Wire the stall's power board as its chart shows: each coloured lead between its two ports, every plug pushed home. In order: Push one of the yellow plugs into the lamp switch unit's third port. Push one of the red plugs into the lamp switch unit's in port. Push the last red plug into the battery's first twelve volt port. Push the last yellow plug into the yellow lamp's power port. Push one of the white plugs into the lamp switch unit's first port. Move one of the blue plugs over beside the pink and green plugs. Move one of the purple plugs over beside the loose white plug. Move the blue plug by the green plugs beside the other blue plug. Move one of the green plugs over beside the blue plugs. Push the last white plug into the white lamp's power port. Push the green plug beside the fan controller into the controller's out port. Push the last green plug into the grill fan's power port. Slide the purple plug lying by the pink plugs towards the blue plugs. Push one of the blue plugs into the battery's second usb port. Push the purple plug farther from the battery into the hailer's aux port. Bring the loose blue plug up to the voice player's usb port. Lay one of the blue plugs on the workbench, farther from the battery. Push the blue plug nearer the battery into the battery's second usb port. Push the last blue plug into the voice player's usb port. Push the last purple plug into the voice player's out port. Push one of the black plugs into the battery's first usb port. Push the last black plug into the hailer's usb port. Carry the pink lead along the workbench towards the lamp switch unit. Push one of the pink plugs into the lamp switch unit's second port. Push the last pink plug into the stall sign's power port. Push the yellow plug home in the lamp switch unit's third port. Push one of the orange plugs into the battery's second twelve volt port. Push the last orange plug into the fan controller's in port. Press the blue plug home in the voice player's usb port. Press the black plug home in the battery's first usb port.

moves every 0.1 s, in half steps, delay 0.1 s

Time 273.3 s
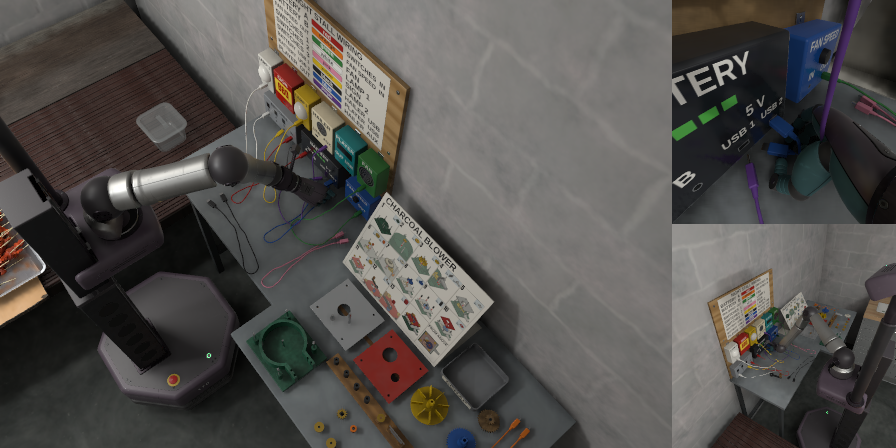C560 R499915514533583544584495446013t517527606i517567608m506543574r490540566l479539560e439802458

hold
Rt501504501i501495500
hold
Rt500504500i501495500
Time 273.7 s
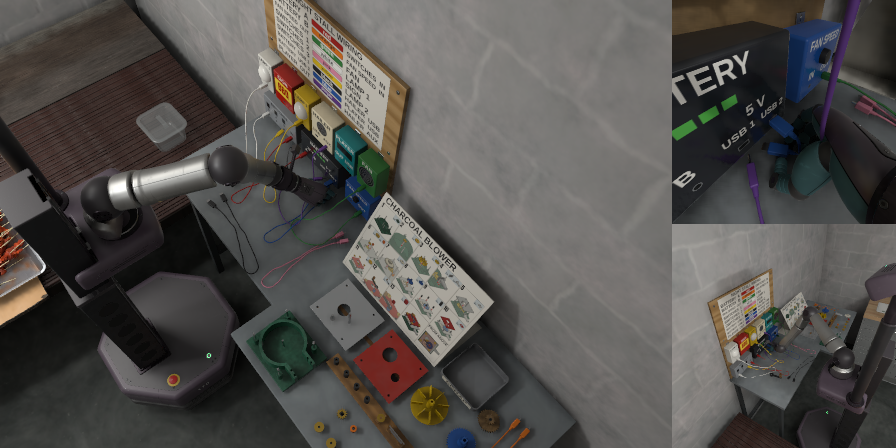C560 R499915514533583544584495446011t518528607i518564608m506544574r490540566l479539560e439802458

Ri500495500
Rt499502500i500495500m500499500
Rt500502500i500499500
Rt500503498i501495497m500500499l500500499
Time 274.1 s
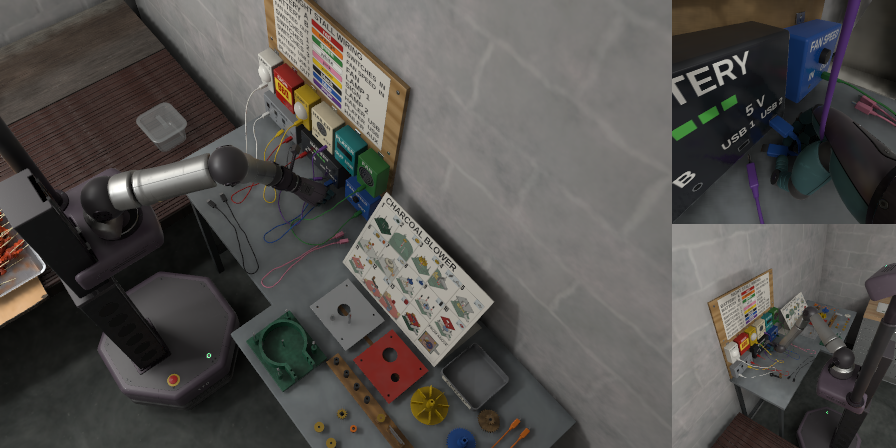C560 R499915514533583544584495446005t517531607i518560609m506543574r490540566l479539560e439802458

Rt501508496i502490495m500500497r500500497l501500497
Rt502512494i503486493m500500497
Rm500500497r500500497l501500497
Rt501513494m500500497r500500497l501500497
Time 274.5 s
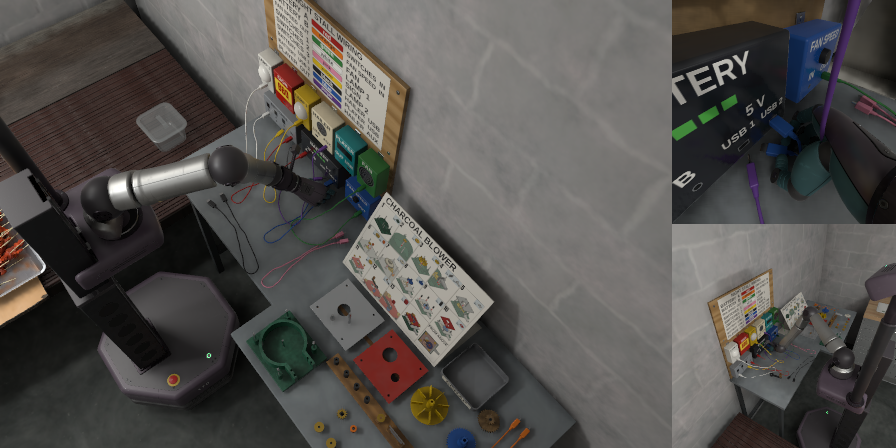C560 R499915514533583544584495446004t519532607i523558608m506543571r490540563l479539557e439802458

Rm500500497r500500497
Rt501514492m500500497r500500497l500500498
Rm500500497r500500497l500500498
hold
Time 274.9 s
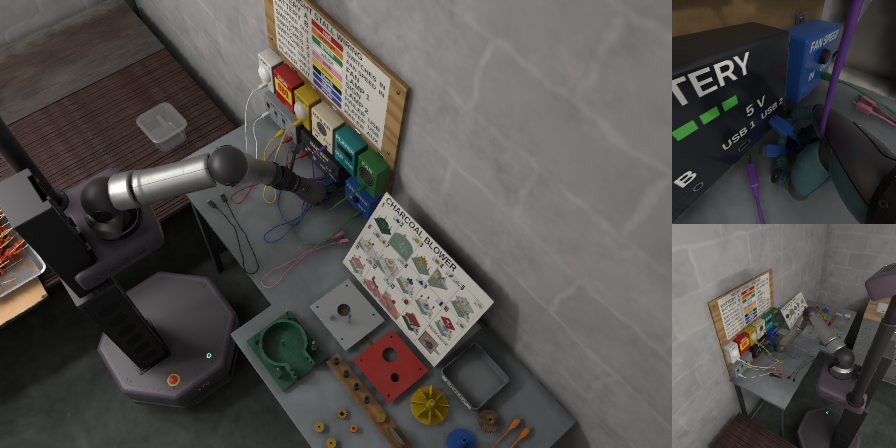C560 R499915514533583544584495446003t518532607i526557608m506544567r490540560l479539554e439802458

Ri495488493m500500497r500501498l500501498
R493498503
R480492510
R468482518t502514492m500501499r499501499l500501499
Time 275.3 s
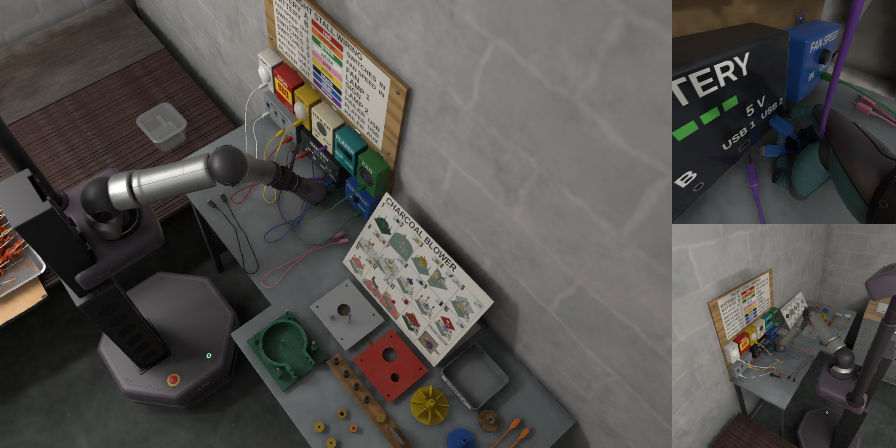C560 R498915514533583544584495446002t517533607i528557608m506544564r491541557l479540552e439802458

R464470522
R464452517e487464501
R464432513501498497500m500501499r500502499l500501499
R454420493506496493500
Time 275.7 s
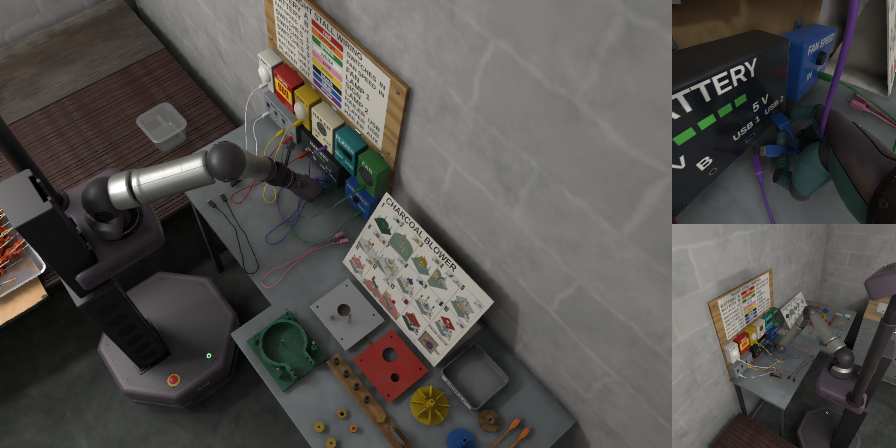C560 R494911516533583545584496446003t516533608i528557609m506545563r490541557l478541551e438799459

R436432455512498493500t503512493i493489494
R417448424518498490500t502510494i492491495
R401458407522498491500t503511494i495489494e483466403
R395462403523498488500t502513493i500485491e484476398
